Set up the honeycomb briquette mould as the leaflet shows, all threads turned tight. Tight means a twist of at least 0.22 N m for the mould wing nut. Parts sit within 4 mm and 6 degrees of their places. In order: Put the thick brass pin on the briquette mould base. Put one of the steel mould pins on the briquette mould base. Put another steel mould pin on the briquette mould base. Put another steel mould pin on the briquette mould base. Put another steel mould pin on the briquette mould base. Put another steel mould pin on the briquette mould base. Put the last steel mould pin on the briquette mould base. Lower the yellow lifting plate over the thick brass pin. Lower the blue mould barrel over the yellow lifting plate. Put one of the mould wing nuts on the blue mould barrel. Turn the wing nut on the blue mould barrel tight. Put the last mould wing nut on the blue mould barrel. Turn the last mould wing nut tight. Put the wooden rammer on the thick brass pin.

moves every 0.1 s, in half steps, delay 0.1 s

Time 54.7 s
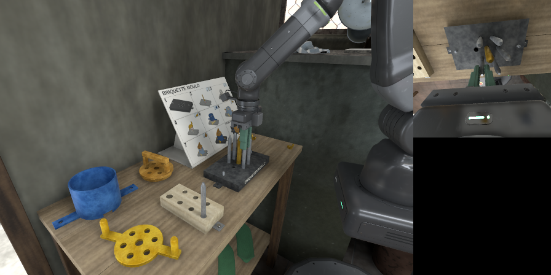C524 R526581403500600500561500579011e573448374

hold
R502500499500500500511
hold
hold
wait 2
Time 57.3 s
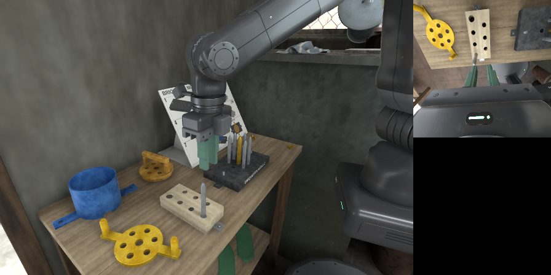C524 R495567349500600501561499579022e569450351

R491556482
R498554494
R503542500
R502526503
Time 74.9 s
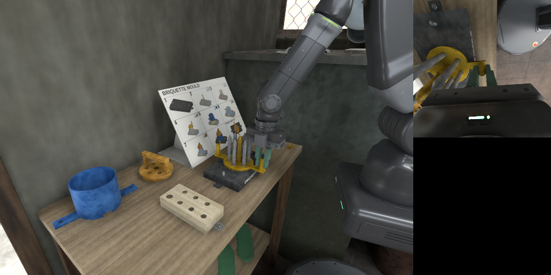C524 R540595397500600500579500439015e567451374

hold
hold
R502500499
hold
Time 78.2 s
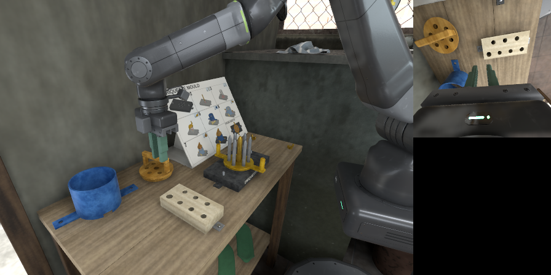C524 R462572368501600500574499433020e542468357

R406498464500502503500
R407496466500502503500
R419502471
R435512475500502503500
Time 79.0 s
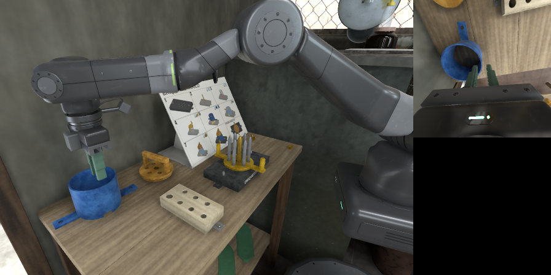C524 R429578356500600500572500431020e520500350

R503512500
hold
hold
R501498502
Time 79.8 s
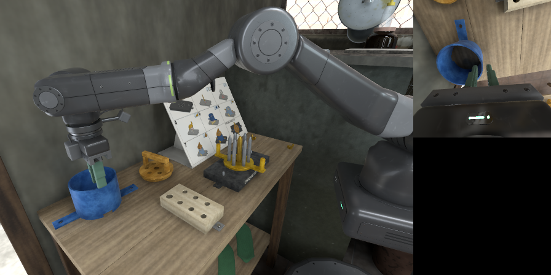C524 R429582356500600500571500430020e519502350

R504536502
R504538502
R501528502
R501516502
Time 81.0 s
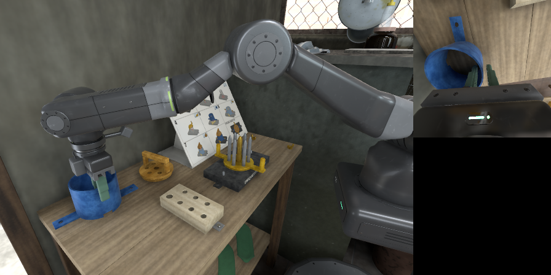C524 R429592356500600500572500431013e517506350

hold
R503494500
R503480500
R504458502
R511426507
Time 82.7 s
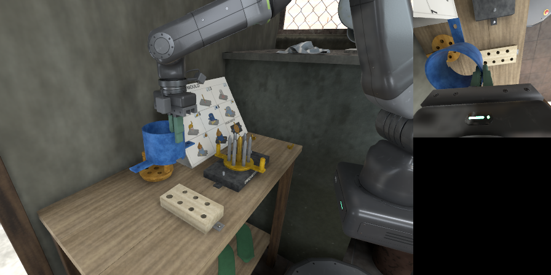C524 R478562377501600499575498434004e556457362

R597464544
R597464544504498502500
R596464545
R596464545502498503500
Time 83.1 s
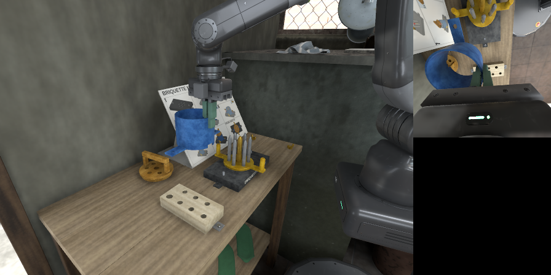C524 R500555387501600499577499436004e575447365

R596464545501496502500
R594464543
R586470539
R573488532502498503500
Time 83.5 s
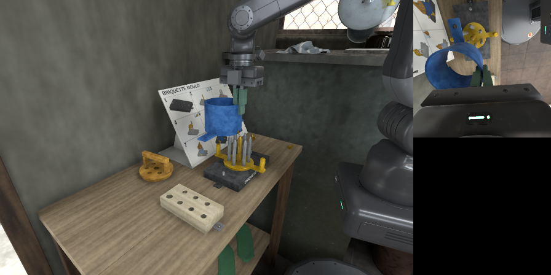C524 R521549397501600499578498437004e593441367

R555512525
R532550515504498502500
R512580509
R501592502501498502500
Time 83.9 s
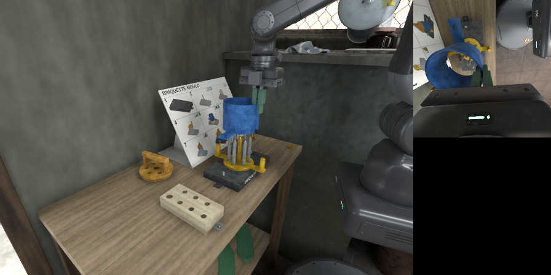C524 R534553402501600499578499438004e599439367

R500588500
R500574500
R500554500
R500532500
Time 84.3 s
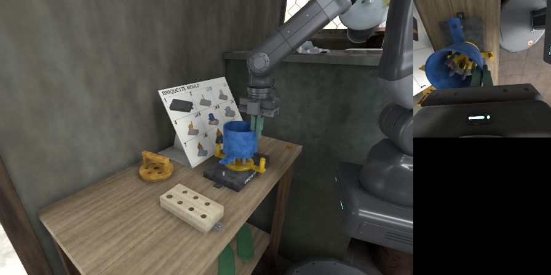C524 R534574403502600499579498439004e583444372

R502516499
hold
R500496500
hold
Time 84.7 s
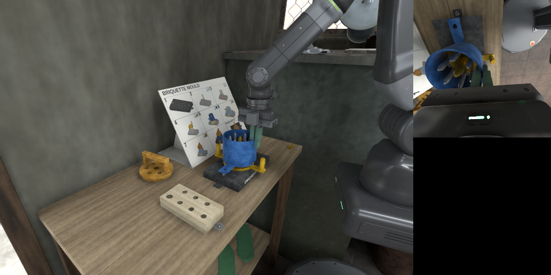C524 R534580403501600499579498439004e578446373

R500492500504500505500
hold
hold
hold
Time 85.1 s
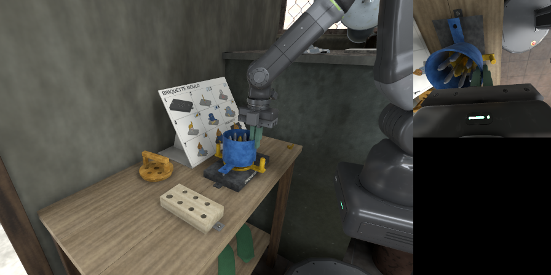C524 R534580403501600499579499439004e578446373

hold
R500494500504500505500
hold
R502492499
hold
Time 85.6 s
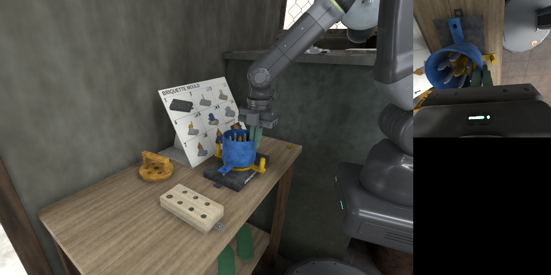C524 R534580403500600500579500439004e578446373

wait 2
R500494500502502503500
R500498500505508504500
R500502500505508504500
R502504499
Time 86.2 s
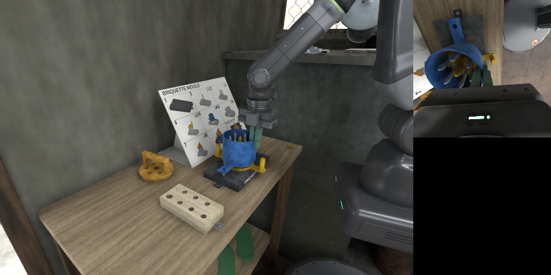C524 R534581402500600501577501436004e578446373

R500504500
R503504500
R503502500
R500502500
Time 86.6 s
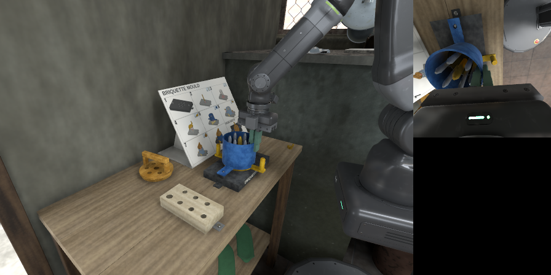C524 R534583402500600501576501435004e575447373

R500504500
R500502500
hold
hold
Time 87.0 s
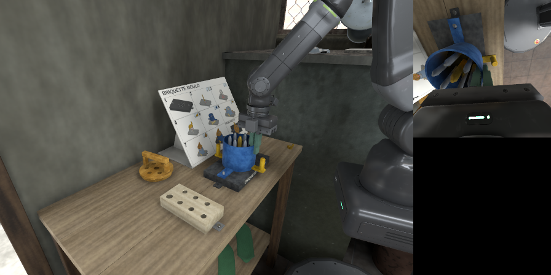C524 R534585402500600501576501435004e574448374

R502494499
hold
hold
hold
R502492499
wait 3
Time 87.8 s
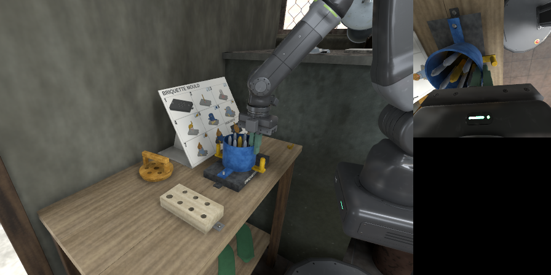C524 R534585402500600501576501435004e574448373

R500498500500500500511
hold
hold
R503498500
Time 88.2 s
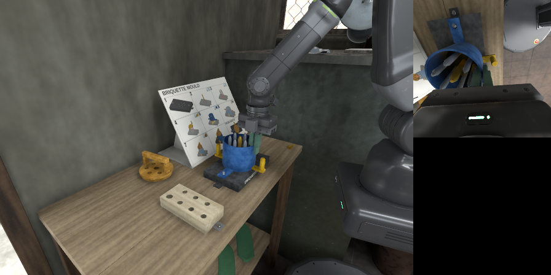C524 R534585402501600501576500435004e573448374

hold
hold
hold
R500490500
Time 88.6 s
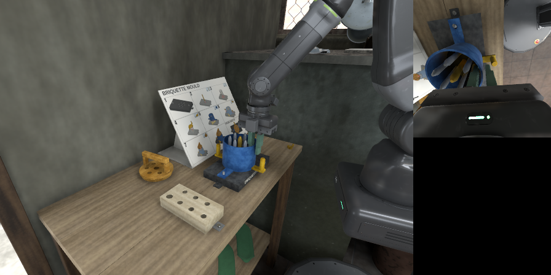C524 R534585402500600501576501435015e574448374

R500476500
R501448502500490500500
R504424502500480500500
R515426513500470500500
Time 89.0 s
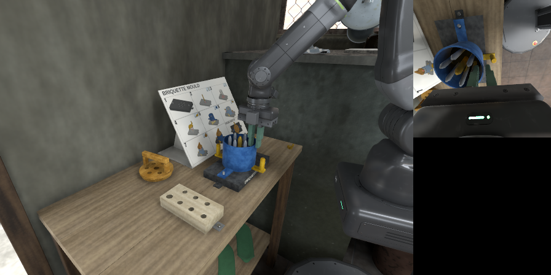C524 R534577402500600501580501440015e579445372

R528442526500464500534
R547474544499462498500
R562506561499462498500
R571524569500462500500
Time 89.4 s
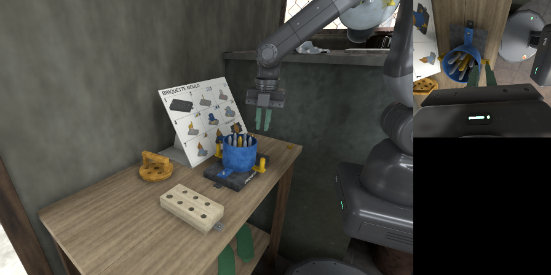C524 R542567410500600501593500463015e592441371

R572530570500464500500
R574532569502464499500
R572534570502464499500
R575534571500464500500
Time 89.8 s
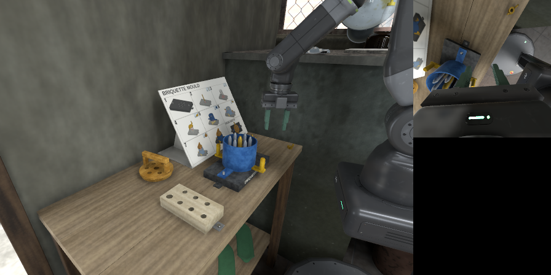C524 R558574426499600500600501491049e592442379

R575532571500464500500
R574532572502462499500
R572534570502462499500
R566538562502466499500
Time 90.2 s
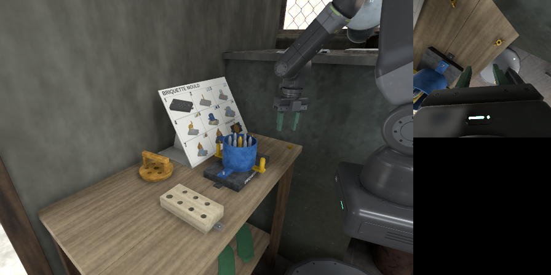C524 R574581442499600500598501519049e592445392

R555542554502468499500
R535548536502472499500
R518552516502478499500
R506542505502486499500
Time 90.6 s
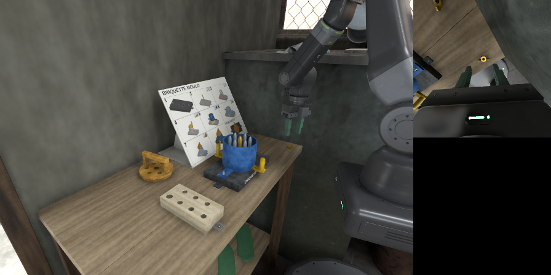C524 R584591452499600500591501541049e592451406

R503526500
R500512497
hold
hold
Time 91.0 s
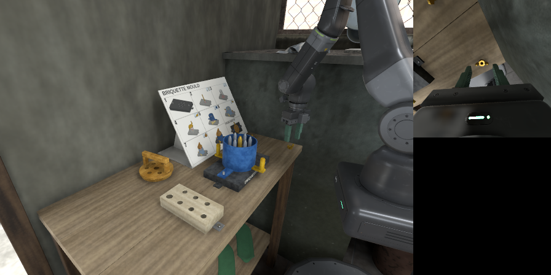C524 R585597452500600500589500545049e589454412

hold
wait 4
R499508498
R499518498
R499526498
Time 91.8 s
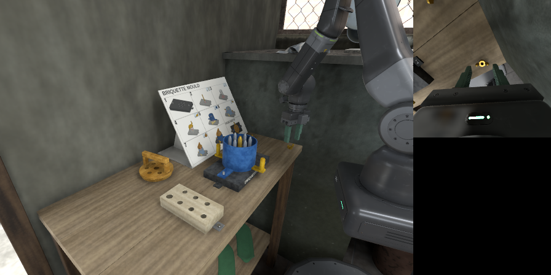C524 R585598452500600500589500545049e588455413

R500528497
R500522497
R500514497
hold
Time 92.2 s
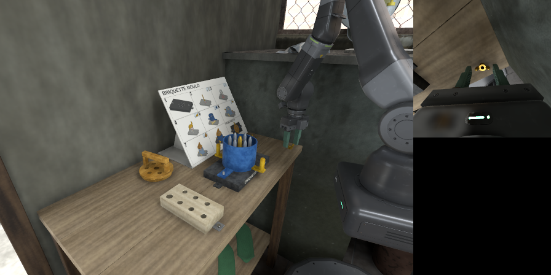C524 R585604452500600500589500545049e586459417

hold
R502498499500500500460
R502500499500500500460
R500500497500500500460
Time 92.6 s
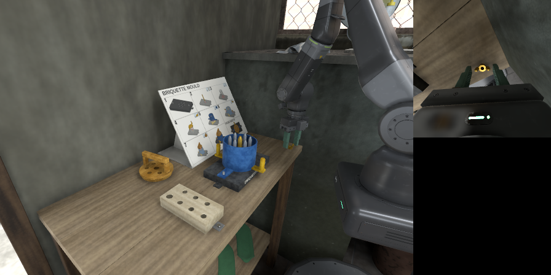C524 R585604452500600500589500545049e585459418

R500498497
R500498497500500500490
R502498499500500500490
R500496500500500500490
R499486498
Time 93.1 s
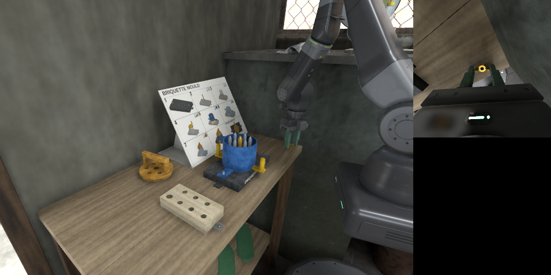C524 R585604452500600500589500545036e585459418

R498472497502496499500
R485456491502490499500
R468446482500486500500
R445454472500484500500
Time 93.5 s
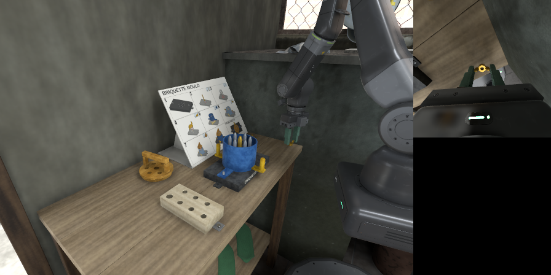C524 R583598451500600500588500548036e587456413

R425468462500482500500
R414476458498482501500
R414476458498482501500
R414476458498482501500
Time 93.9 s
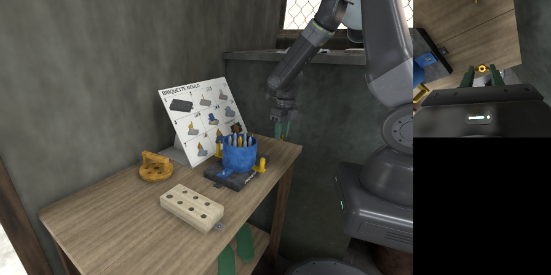C524 R568590444501600500581499559036e583451401

R414478458501482502500
R419478461501482502500
R426482464498484501500
R439496471498486501500
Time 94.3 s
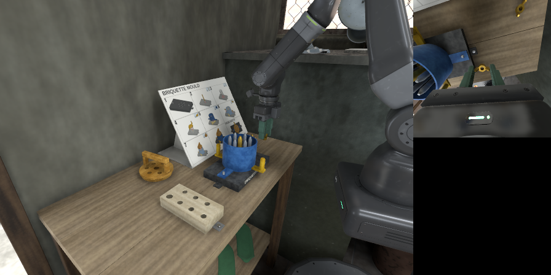C524 R549585435501600501571499570036e578450392

R454512477498486501500
R472528486500488500500
R488538494500492500500
R498532497
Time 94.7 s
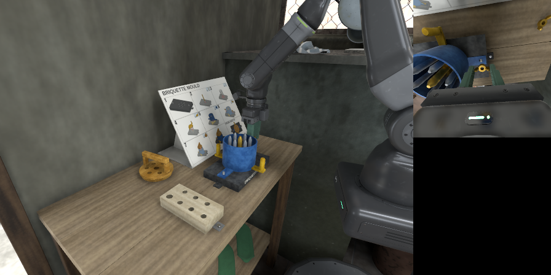C524 R538588430501600500564500577036e571452390

R502520499501498502500
hold
R502502499
hold
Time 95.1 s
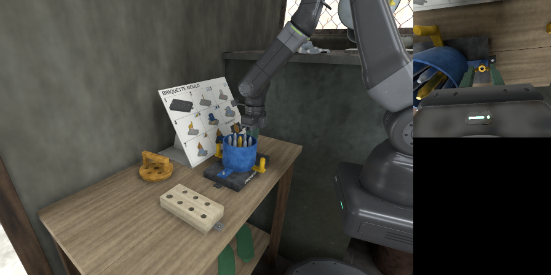C524 R538593430500600500562500578036e567455392

R502498499
hold
hold
R503498500
hold
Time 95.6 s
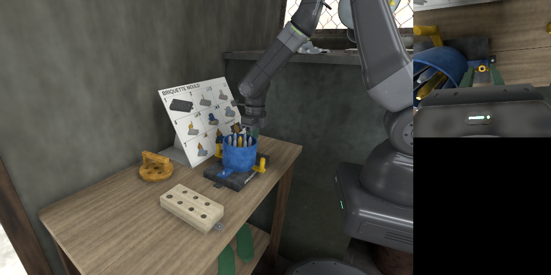C524 R538593430500600500562500578036e567455392

hold
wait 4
R502502499
R502508499
R502508499
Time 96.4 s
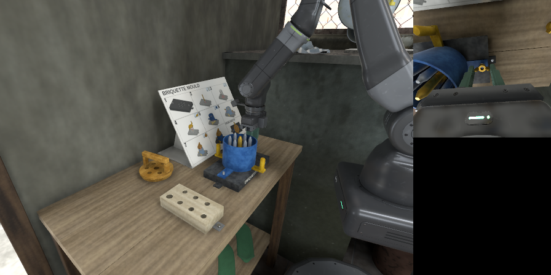C524 R538594430500600500562500578036e567455393

R502506499
R502504499
R502504499500502500500
R502502499500514500500
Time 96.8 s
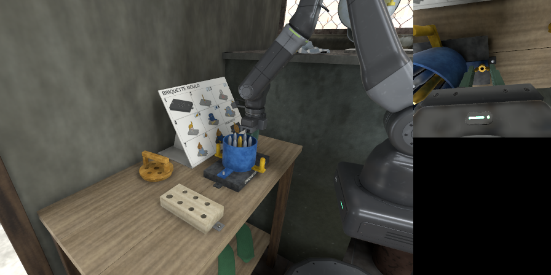C524 R538595430500600500562500578036e566456393

R502500499500528500500
R502500499500544500500
R502500499500558500500
R502502499500562500500
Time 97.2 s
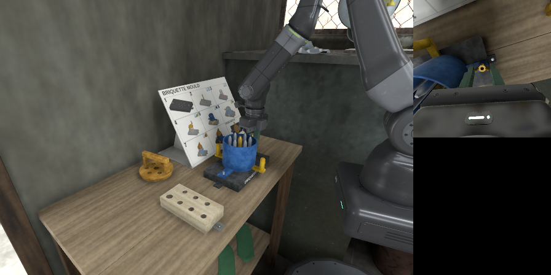C524 R538595430500600500581500559036e566456394

R502502499500562500500
R502500499500564500500
R502500499500564500500
R502502499500564500500
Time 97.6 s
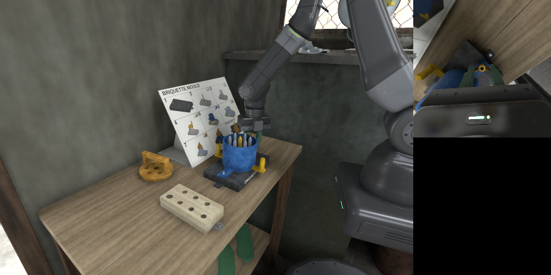C524 R538595430500600500599500514036e566456394

R502502499500560500500
R502502499500550500500
R502500499500536500500
R502500499500518500500
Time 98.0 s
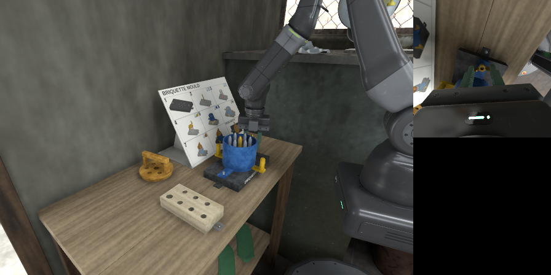C524 R538595430500600500596500473036e566456394

hold
hold
R502502499500500500510
R502502499500500500507
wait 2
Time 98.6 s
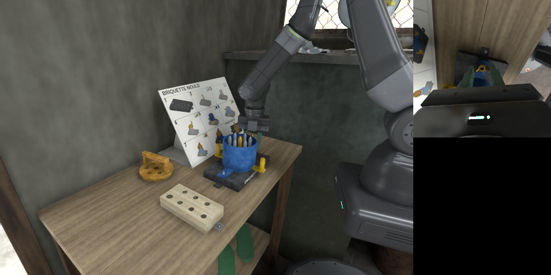C524 R538595430500600500595500468036e566456394

R502498499
R503484500
R505474504
R512480516
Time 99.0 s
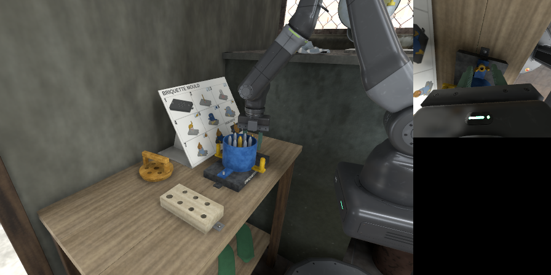C524 R538594430500600500595500469043e567456393

R518492526
R515498519
hold
hold
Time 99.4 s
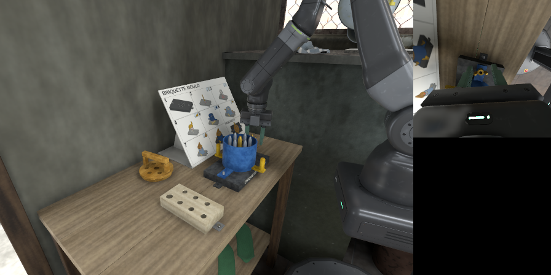C524 R541592435500600500595500469043e569455395

R502498499500500500460
R502498499500500500460
R500500500501500502460
hold
R502498499500500500467
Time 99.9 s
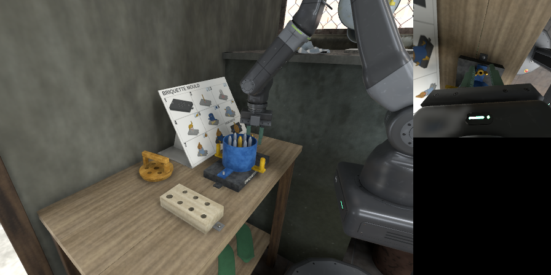C524 R541592435500600500595500469022e570455395

hold
R502500499
R502510499
R504518495
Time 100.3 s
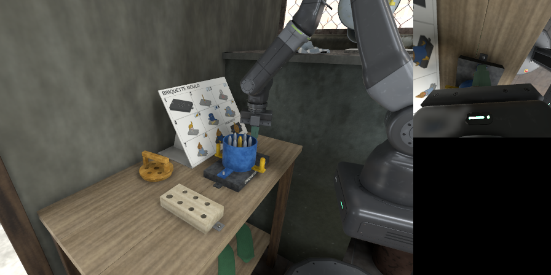C524 R541592435500600500595500469000e570455395

R514512482
R521502466
R506498455
R481500456
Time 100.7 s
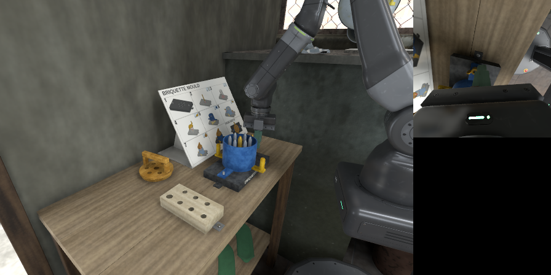C524 R543595430500600500595500469000e569455394

R462500471
R452500494
R458500520
R471498541
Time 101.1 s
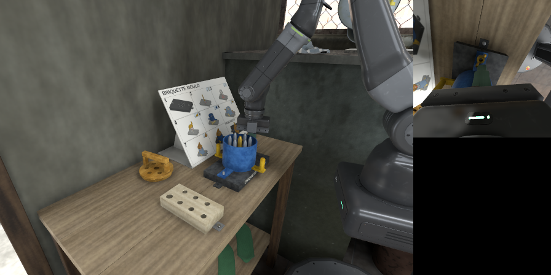C524 R535595426500600500595500469000e565455390

R498498547
R522498544
R539500528
R549500505
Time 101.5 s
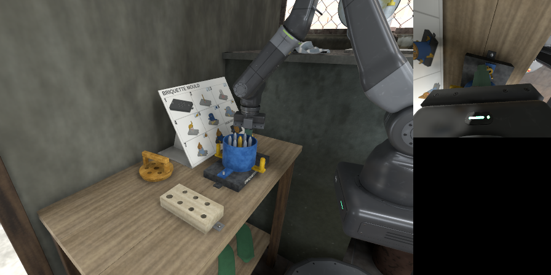C524 R536595435500600500595500469000e565458396

R544498478
R532498460
R508500451
R483500452
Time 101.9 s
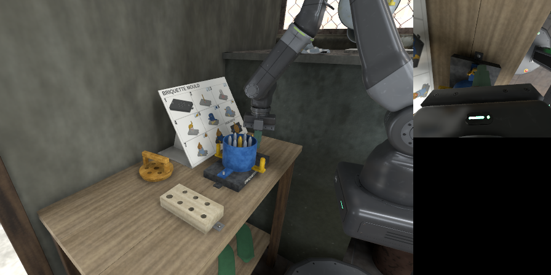C524 R544595430500600500595500469000e569455394

R463500468
R451500492
R456500519
R468498537
